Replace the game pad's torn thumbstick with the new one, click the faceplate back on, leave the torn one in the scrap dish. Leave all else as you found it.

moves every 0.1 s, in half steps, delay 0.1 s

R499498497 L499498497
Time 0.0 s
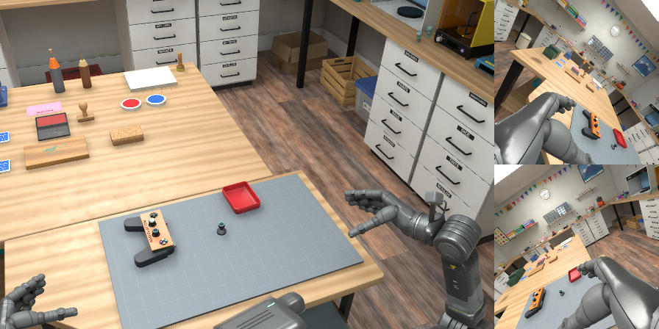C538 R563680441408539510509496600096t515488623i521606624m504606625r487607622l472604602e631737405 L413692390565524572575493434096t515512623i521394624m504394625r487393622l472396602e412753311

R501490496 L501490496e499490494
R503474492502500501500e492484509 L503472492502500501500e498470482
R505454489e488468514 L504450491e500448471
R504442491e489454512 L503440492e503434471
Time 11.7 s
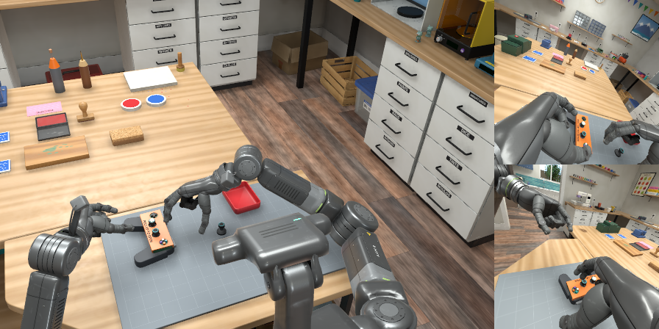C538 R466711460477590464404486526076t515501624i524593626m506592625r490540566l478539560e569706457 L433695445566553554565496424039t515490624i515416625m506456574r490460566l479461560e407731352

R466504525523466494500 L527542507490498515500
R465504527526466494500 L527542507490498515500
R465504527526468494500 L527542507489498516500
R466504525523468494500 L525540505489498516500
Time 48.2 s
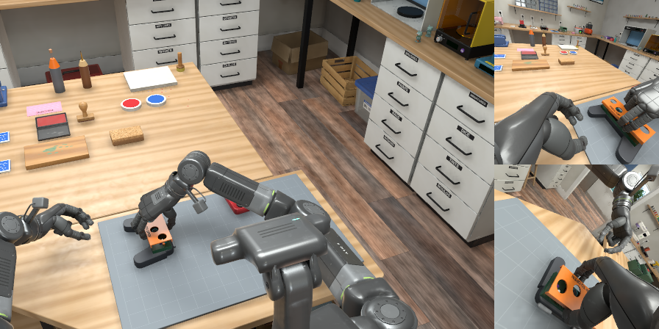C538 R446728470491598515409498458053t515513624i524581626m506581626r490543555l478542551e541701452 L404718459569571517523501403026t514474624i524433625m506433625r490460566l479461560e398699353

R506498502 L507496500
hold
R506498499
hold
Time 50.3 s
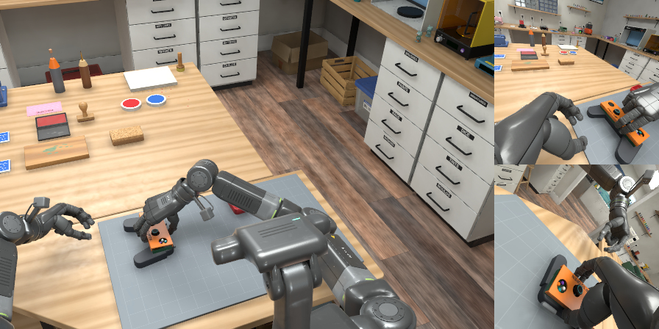C538 R446733471482597513410489458053t516513624i524581626m506581626r490543555l478542551e546708452 L405718459569571517523501403026t514474624i524433625m506433625r490460566l479461560e398699353

R499500497505500489500
R501502498504500491500
R503500499503500495500
R503498499
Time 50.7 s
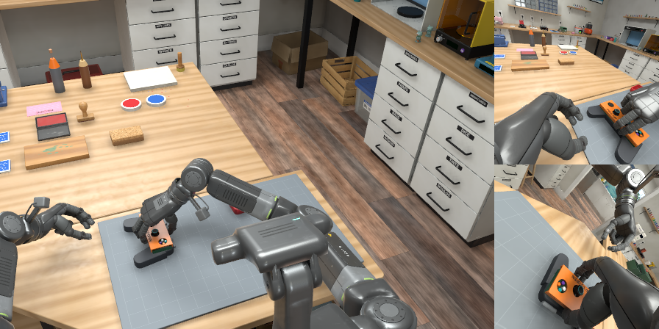C538 R446733471489598516409497458053t516512624i524581626m506581626r490543555l478542551e543705452 L405718459569571517523501403026t514474624i524433625m506433625r490460566l479461560e398699353

hold
hold
Rt500527495i499487499m500487497r500500502l500499501
R503500499t503544486i498478496m499478493
Rt504554479i497472494m499473491
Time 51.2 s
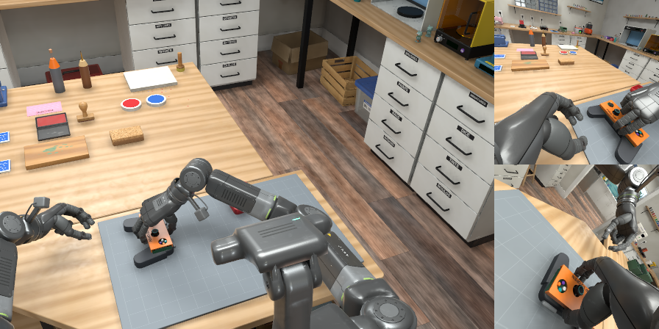C538 R446733471489598517409497458053t515513624i524580626m506580626r490543556l478541551e543705452 L405718459569571517523501403026t514474624i524433625m506433625r490460566l479461560e398699353

R503502499t505553478r500500499
R504502498t505553478i498472493m500473490
R501504498l500501499
R501504498
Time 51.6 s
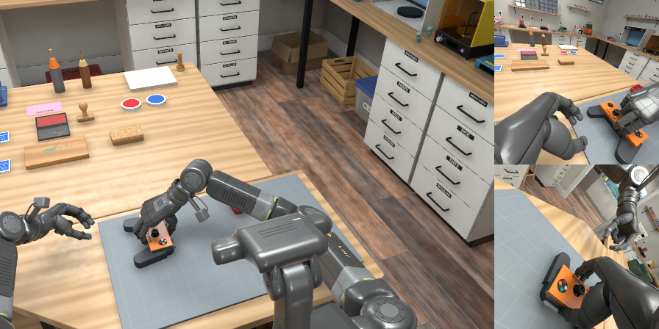C538 R446734471489598517409497458051t515514624i524580626m507580625r490543556l478541551e543706452 L405718459569571517523501403026t514474624i524433625m506433625r490460566l479461560e398699353

R504506498
R504510498
R504514498
R504516498
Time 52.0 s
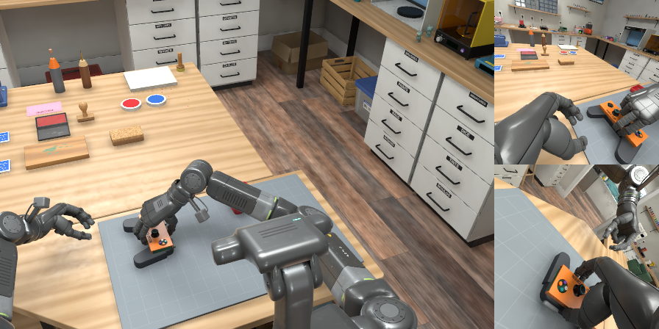C538 R446734471489598517409497459051t515514624i525580626m507580625r490543556l478542551e543706452 L405718459569571517523501403026t514474624i524433625m506433625r490460566l479461560e398699353

R505520496
R507524497
R507526497
R505528496
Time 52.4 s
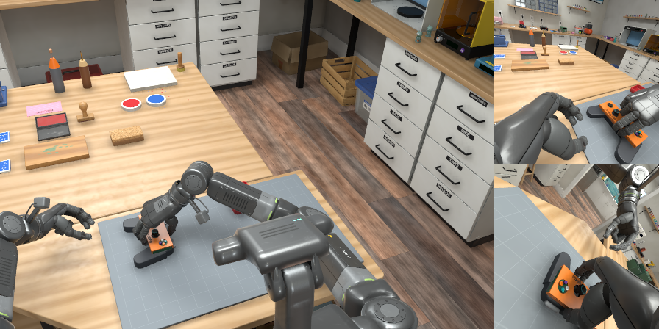C538 R446735471488598518409496459051t514514624i524580625m507580625r490543556l478542551e544706452 L405718459569571517523501403026t514474624i524433625m506433625r490460566l479461560e398699353

hold
R506530499
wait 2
R504522498
R503514499
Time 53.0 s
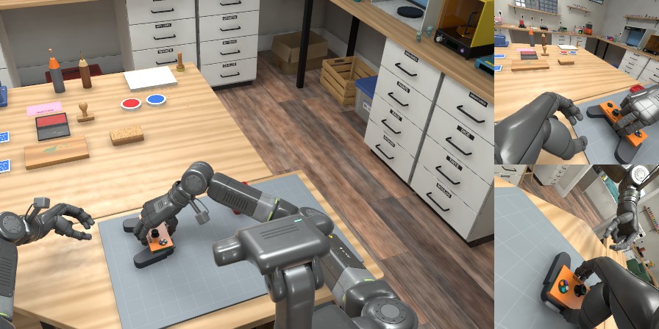C538 R446735470488598518409496459051t513514624i524580625m506580625r490543556l478542551e544707452 L405718459569571517523501403026t514474624i524433625m506433625r490460566l479461560e398699354

R503506499
R503500499 L503496499
R503492499
R503488499
